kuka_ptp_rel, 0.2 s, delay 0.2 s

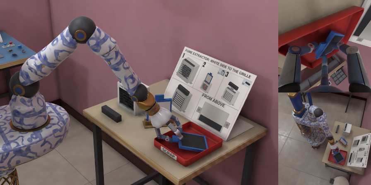R joints 42 40 10 110 28 -10 -32, 555 -330 832, 52 -35 -78, 65 -43 63, 42, tips 0 -30 147, 25 15 147, -25 14 146. Torso joints 495. Base. Camera -270 -1384 1736, 46 75 -47, 85 -52 0

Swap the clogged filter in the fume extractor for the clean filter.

PTP_REL {A1 -13.59, A2 -0.97, A3 -17.83, A4 -5.87, A5 0.87, A6 19.25, A7 4.78}
GRIP(32.1)
SET_thumb({thumb_x 0.0, thumb_y 2.0, thumb_z 0.0})
SET_index({index_x -2.0, index_y -1.0, index_z 0.0})
SET_middle({middle_x 1.9, middle_y -1.0, middle_z 0.0})
